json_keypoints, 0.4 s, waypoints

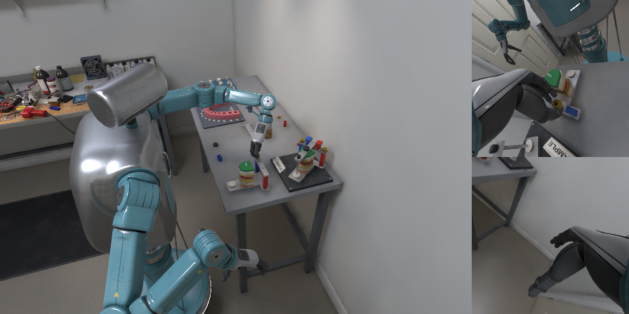R 318 -395 111, -9 0 -100, 100 0 -9, 96, tips 15 -12 123, 21 106 124, 4 106 125. L 543 117 129, 0 1 -100, 60 80 1, 25, tips 15 -27 124, 24 -67 125, 6 -67 125. Base. Camera 200 -837 963, 19 74 -65, 96 -28 -4
{"right": {"points": [328.3, -395.7, 230.9, 259.9, -395.4, 116.5, 375.4, -395.2, 106.2], "thumb": [15.0, -12.0, 123.1], "index": [21.2, 105.6, 124.3], "middle": [4.0, 106.3, 125.3]}, "left": {"points": [542.8, 116.4, 248.6, 556.4, 135.4, 128.7, 529.1, 99.4, 128.4], "thumb": [15.5, -26.7, 124.1], "index": [24.2, -66.6, 125.1], "middle": [5.9, -67.3, 125.3]}, "base": [0.0, 0.0, 0.000]}

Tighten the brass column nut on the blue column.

{"right": {"points": [328.3, -395.2, 231.1, 259.9, -395.0, 116.7, 375.5, -394.9, 106.4]}, "left": {"points": [542.0, 117.3, 249.4, 537.3, 140.7, 129.5, 546.5, 94.9, 129.3], "thumb": [15.6, -26.2, 124.1], "index": [24.2, -66.4, 125.1], "middle": [5.8, -66.9, 125.3]}, "base": [0.1, 0.1, 0.000]}
